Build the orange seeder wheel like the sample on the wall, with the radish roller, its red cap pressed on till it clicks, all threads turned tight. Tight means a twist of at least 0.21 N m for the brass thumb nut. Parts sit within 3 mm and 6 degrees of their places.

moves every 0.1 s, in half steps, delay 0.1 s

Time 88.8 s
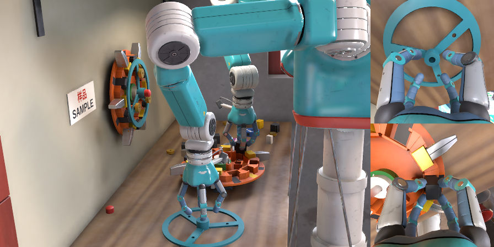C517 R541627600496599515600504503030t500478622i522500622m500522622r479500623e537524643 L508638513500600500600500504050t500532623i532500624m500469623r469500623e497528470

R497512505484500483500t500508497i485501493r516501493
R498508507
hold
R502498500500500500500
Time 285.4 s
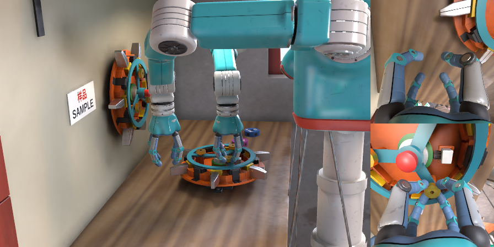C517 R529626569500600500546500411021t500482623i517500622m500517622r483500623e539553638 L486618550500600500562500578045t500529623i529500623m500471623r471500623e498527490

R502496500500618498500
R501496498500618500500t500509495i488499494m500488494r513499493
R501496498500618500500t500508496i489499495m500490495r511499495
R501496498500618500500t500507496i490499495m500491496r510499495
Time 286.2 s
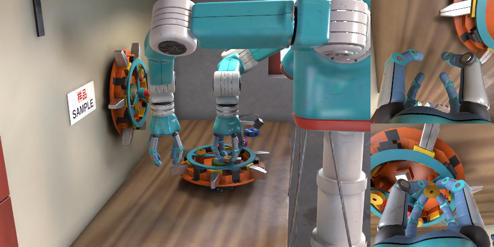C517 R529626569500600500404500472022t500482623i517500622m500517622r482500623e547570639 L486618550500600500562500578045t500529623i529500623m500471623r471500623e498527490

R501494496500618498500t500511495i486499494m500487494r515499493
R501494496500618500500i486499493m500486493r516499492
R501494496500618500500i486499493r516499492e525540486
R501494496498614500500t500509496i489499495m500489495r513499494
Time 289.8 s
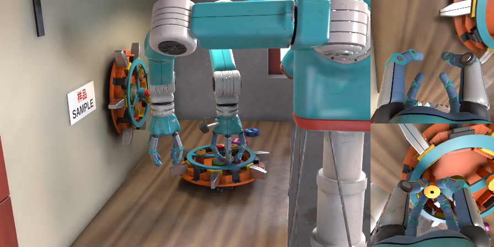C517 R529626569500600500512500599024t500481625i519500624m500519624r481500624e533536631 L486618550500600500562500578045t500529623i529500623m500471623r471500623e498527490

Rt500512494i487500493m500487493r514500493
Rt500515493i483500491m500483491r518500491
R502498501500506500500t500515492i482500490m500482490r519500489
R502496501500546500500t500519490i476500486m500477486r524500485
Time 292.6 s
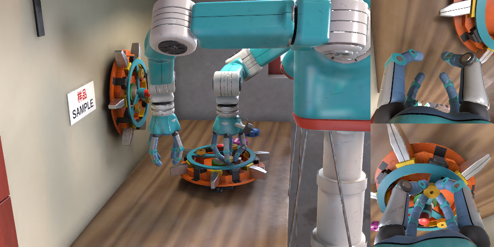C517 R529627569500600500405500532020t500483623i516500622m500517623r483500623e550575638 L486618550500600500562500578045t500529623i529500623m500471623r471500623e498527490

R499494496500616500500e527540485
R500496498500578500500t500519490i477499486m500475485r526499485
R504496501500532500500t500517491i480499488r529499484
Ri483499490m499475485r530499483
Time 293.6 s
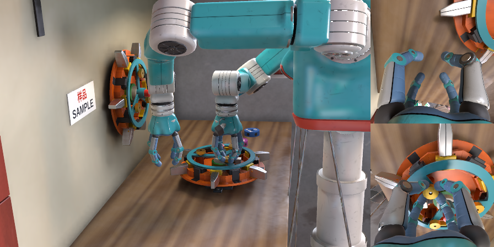C517 R528626569500600500456500590022t500483623i514500622m500519623r478500624e556583635 L486618550500600500562500578045t500529623i529500623m500471623r471500623e498527490

Rt500496500i503500500m500503500r496500500
Rt500494500i507500500m500505499
Ri508500501r499500500
Ri506500501m500502500r501500499
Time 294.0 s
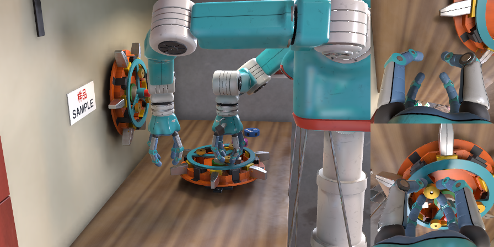C517 R529626569500600500456500590031t500478623i518500622m500523623r474500624e556583635 L486618550500600500562500578045t500529623i529500623m500471623r471500623e498527490

hold
hold
hold
R502494500
R502482500
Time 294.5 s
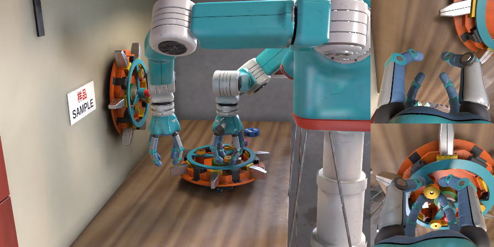C517 R529626569500600500456500590035t500476623i524500623m500525623r475500623e556583635 L486618550500600500562500578045t500529623i529500623m500471623r471500623e498527490

R503468503t500496500i504500500m500503500r497500500e483478508
R508456523t500488500i512500500m500511500r489500500e477456532
R514452548t500483500i517500500m500517500r483500500e487452557
R523460575t500487500m500514500r486500500
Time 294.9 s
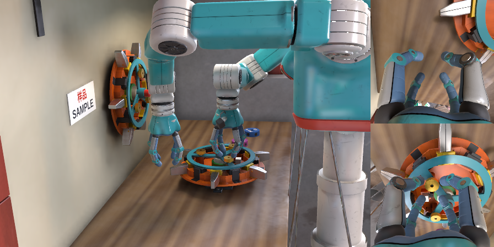C517 R529620571500600500456500590043t500471623i528500623m500528623r472500623e553578638 L486618550500600500562500578045t500529623i529500623m500471623r471500623e498527490

R527470592
R528476598
R528478598
R528478598
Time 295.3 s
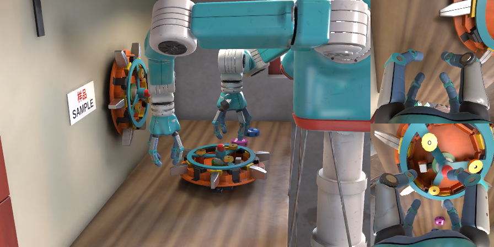C517 R534614589499600499456500590069t500458623i541500623m500541623r459500623e560572656 L486618550500600500562500578045t500529623i529500623m500471623r471500623e498527490

R528476596
R527478592
R524482583
R519490561
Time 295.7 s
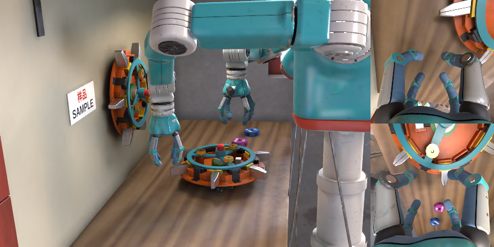C517 R540609610499600499455500590070t500458623i541500623m500542623r458500623e574565673 L486618550500600500562500578045t500529623i529500623m500471623r471500623e498527490

R512498538
R506500517
hold
R502498500
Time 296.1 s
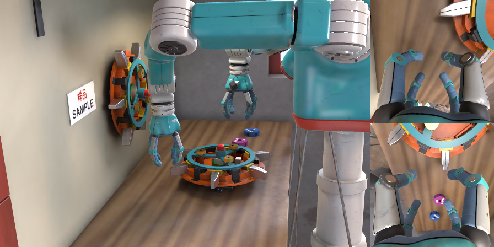C517 R543608620500600500455500590070t500458623i542500623m500542623r458500623e583560680 L486618550500600500562500578045t500529623i529500623m500471623r471500623e498527490

hold
hold
hold
hold
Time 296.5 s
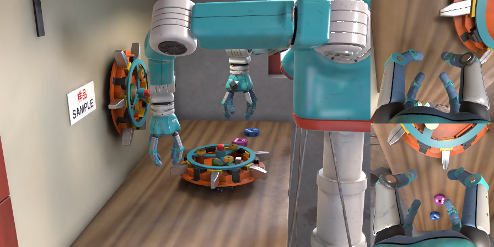C517 R543608620500600500455500590070t500458623i542500623m500542623r458500623e583560680 L486618550500600500562500578045t500529623i529500623m500471623r471500623e498527490

hold
hold
hold
hold
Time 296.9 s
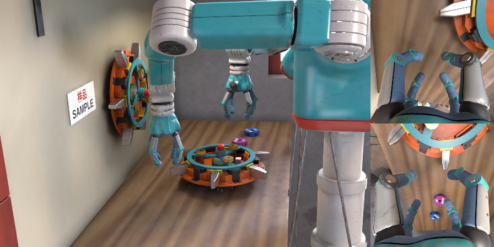C517 R543608620500600500455500590070t500458623i542500623m500542623r458500623e583560680 L486618550500600500562500578045t500529623i529500623m500471623r471500623e498527490

done
